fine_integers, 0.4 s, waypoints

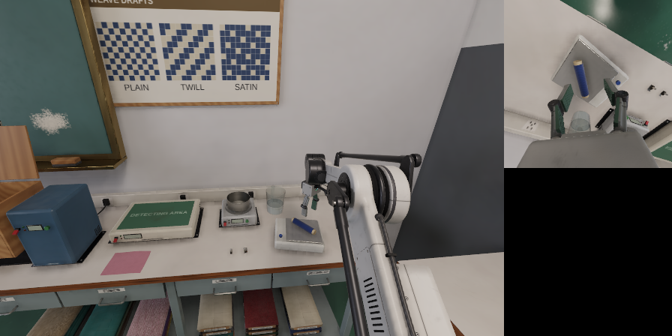R 895 -178 205, 2 -2 -100, -56 83 -2, 63. Base. Camera 72 189 800, 91 -10 -40, -11 -99 0
89522,-17806,20524,-9134,29952,-338,6252,0,0,0

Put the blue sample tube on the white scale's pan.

done
